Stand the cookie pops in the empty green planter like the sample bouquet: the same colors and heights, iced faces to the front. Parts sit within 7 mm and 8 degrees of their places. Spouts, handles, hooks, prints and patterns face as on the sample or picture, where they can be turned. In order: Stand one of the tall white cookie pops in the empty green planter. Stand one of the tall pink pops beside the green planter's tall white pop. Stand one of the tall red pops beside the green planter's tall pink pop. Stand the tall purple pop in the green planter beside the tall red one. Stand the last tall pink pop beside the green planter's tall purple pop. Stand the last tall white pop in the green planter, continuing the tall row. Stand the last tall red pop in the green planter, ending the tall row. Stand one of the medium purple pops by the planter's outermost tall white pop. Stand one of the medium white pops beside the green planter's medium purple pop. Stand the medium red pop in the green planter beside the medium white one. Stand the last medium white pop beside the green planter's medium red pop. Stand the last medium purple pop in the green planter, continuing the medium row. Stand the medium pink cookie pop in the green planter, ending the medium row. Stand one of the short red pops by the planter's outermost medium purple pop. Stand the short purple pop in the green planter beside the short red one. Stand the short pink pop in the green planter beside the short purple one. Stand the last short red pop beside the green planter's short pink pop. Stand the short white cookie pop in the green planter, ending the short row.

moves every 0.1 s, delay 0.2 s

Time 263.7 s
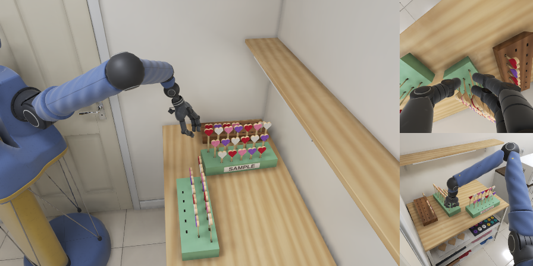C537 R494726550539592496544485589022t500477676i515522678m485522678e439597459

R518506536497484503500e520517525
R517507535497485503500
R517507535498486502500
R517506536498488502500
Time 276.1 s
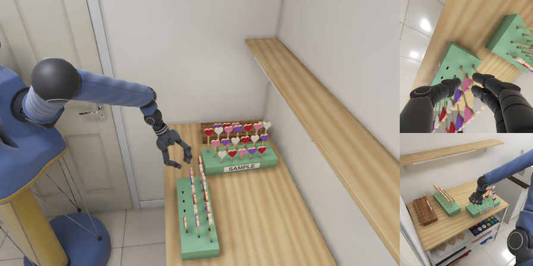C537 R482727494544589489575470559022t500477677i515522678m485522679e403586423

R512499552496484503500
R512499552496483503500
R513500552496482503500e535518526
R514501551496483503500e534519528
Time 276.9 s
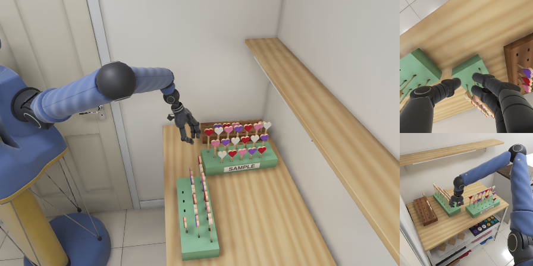C537 R494728541537593497539488591022t500477677i515522678m485522679e435600448

R512500534498489501500e522522521
R514500533498490501500e518512525
R515500532498491501500e515505529
R515501532498492501500e512501531
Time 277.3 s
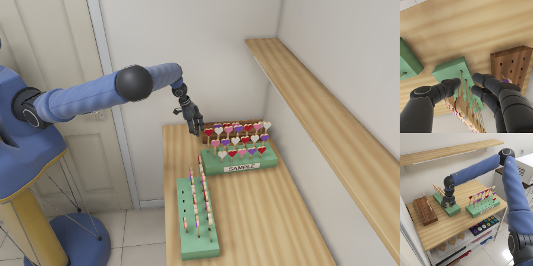C537 R501729557534594500522493597022t500477677i515522678m485522679e445607459

R519502531499492501500
R523503529499492502500
R526503529499492501500e506491540
R528504531499492501500e506491546
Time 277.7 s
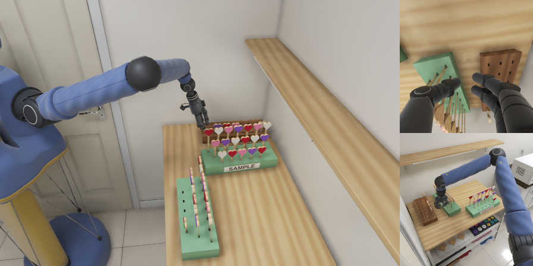C537 R509731571531595500510497599022t500477677i515522678m485522679e451607474

R528504532499492501500e507498544
R526505528499494501500e508505538
R522505522500495500500e507507532
R516505517500496500500e505507525
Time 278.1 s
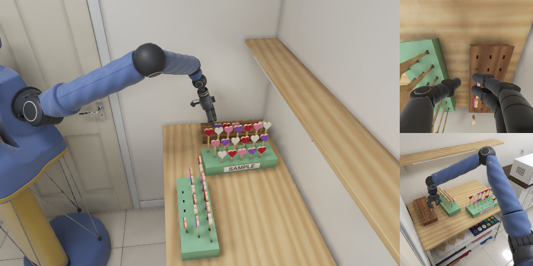C537 R522734585528596501498500600022t500477677i515522678m485522679e453603494

R511504512
R506503508501498499500
R503502504
hold
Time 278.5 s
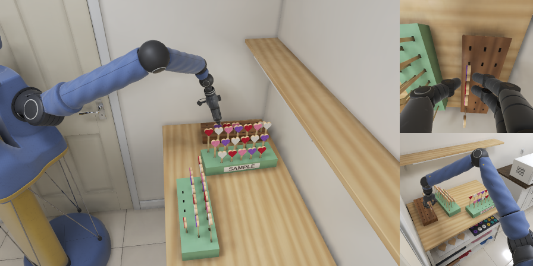C537 R529737593527596501493501600022t500477677i515522678m485522679e455604506

R499499500500500500500
hold
hold
hold
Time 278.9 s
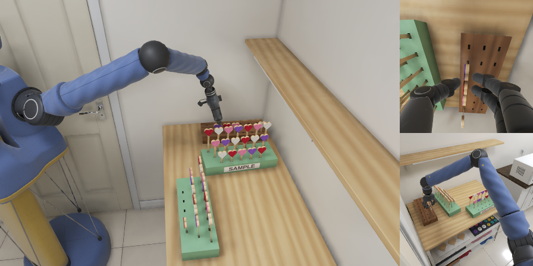C537 R529738594527596502492500600022t500477677i515522678m485522679e455605507

hold
R498497498
R497497497
hold
hold
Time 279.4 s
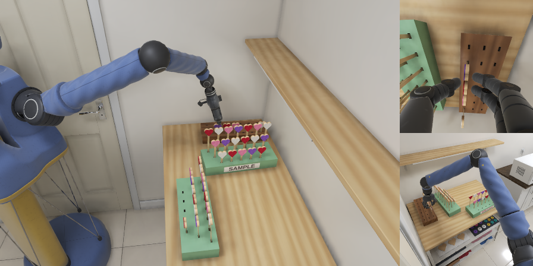C537 R529738593527596502492500600022t500477677i515522678m485522679e455605507

hold
R497505500
R495512500
R496518499501500499500
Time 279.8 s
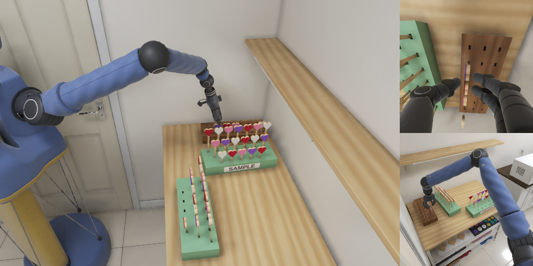C537 R529738593528596502492500600022t500477677i515522678m485522679e455605506

R498518499t500504500i500495500m500495500
R498513499t500505500m500494500
R498505501500500500500t500505500i500495500m500494500
R498500501t500505500i500494500m500494499
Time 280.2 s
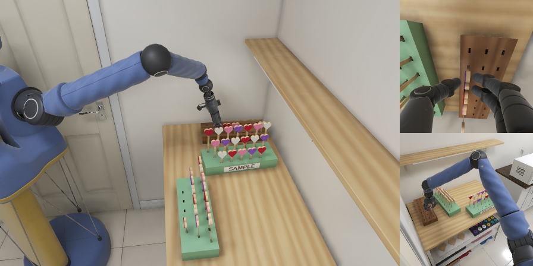C537 R528745593528596502492500600022t500477677i515522678m485522679e457609507

Rt500505500i500495500m500494499
Rt500501500i500494500m500494500
Rt500503499i500498499m500497499
Rt500507497i500496498m500496498
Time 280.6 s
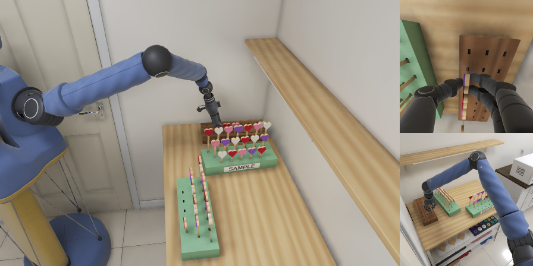C537 R528748593528596502492500600010t500483677i515515679m485515678e457609507

Rt500510496i500495497m500494497
Ri500494497
R498494500t500510496i500493497m500493497
R498489500
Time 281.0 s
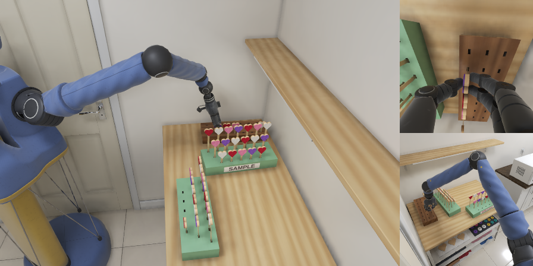C537 R528748593528596502492500600008t500484677i515514678m485514678e457610507

R499483500
R499478500
R498472499
R497469497
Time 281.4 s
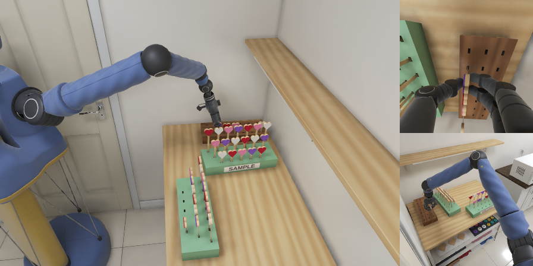C537 R528744593528596502492500600007t500484676i515514678m485513678e457608506

R491475490500502500500
R483484480500504500500
R474490470500507500500
R468491463500509500500e495500463
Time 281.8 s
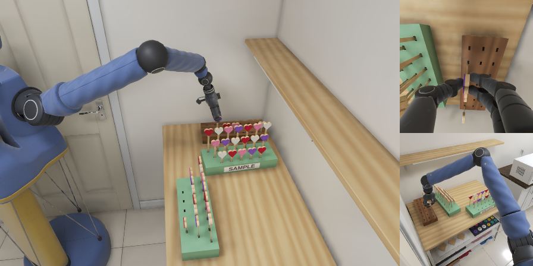C537 R528734593528596503492499600007t500484676i515514678m485514678e454603502

R466493459500510499500e494501461
R467493459500511499500
R467494460500512500500e490497468
R467495459500513501500e484485476
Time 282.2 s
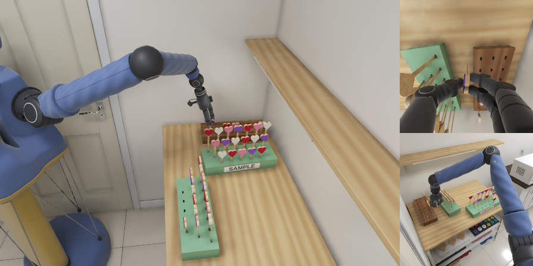C537 R515730576529596500505498600007t500484676i515514678m485514678e451602484

R468495457500514500500e484487474
R468495456500515500500e486495469
R470495454500516500500e486498469
R472496452500517500500e484497470
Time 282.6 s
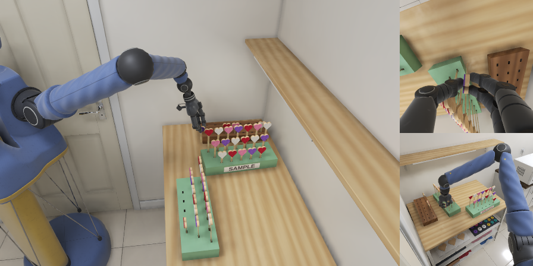C537 R503728561529595496521497598007t500484676i515514678m485514678e444598469

R475496451500518500500e482495471
R477496451500519500500e480493473
R481497449500519500500e478492474
R486497448500519500500
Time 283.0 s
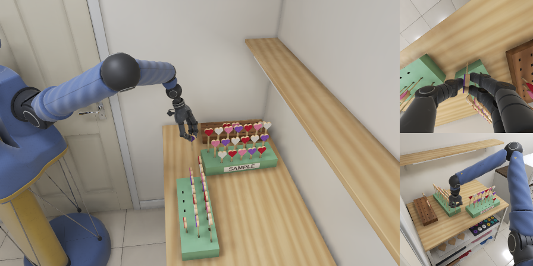C537 R489727538529595490547495588007t500484676i515514678m485514678e436595454

R488497447500519500500
R488498447500519500500
R489498447500518500500
R491498447500518499500
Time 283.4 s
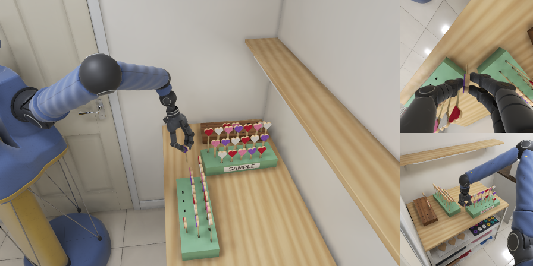C537 R483726515526595484570493571007t500484676i515514678m485514678e424591441

R494498447500517499500
R497498447501516500500
R500498446501515500500
R502499447500514499500e479495486
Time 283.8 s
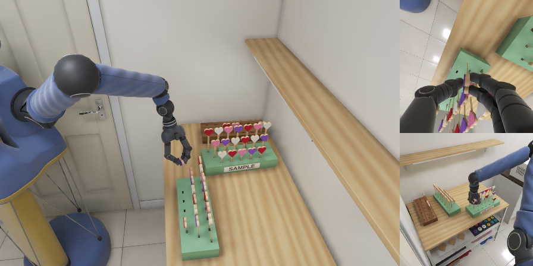C537 R479726492522595479586492550007t500484676i515514678m485514678e412587431

R503499447500513499500
R504499448500511499500
R504501450500510499500
R504502454500509500500
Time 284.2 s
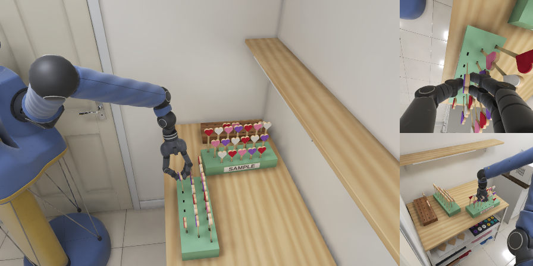C537 R480726468517596476595490530007t500484676i515514678m485514678e400585423

R503503460500507500500e493512484
R503503466499505499500e495514484
R503505473499504499500
R502505481500503500500
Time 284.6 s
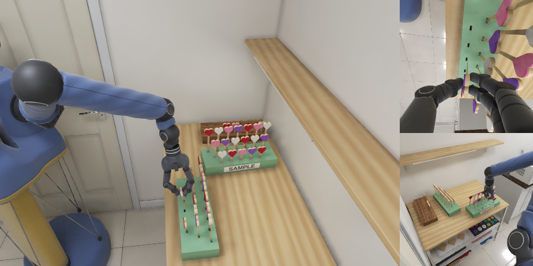C537 R482728447514596475598490517007t500484676i515514678m485514678e393586416

R501505489
R499505494499501500500
R499503499
hold
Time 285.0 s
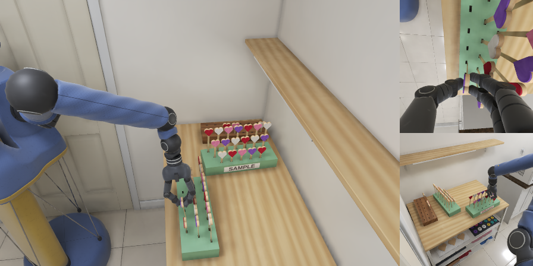C537 R483731437513596475599490512007t500484676i515514678m485514678e391589413

hold
hold
hold
hold
R500499502
